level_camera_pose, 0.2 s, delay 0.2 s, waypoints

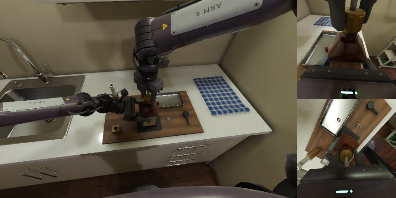R -1 405 346, 0 100 0, 74 0 -67, 44. L -8 508 347, 89 45 11, 12 0 -99, 88. Base. Camera 611, 0 76 64, 100 0 0
R500601337500600500574500433044 L498627337589545511512500401088 B500500500

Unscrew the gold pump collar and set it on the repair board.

R500601337500600499569500428050 L498627337589545511512500401076
